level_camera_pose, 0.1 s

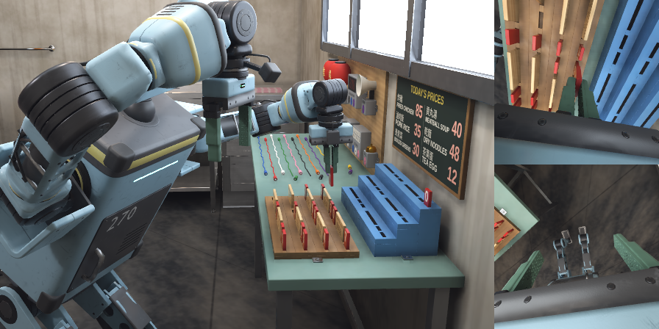R -31 208 868, 0 100 0, -41 0 -91, 110. L 228 389 1349, 5 100 0, 100 -5 3, 7. Base. Camera 541, 0 27 96, 100 1 0
R492552467500600500459500409110 L557597587505600500600495503007 B500500500

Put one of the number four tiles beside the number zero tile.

L567595580512599501599488503000
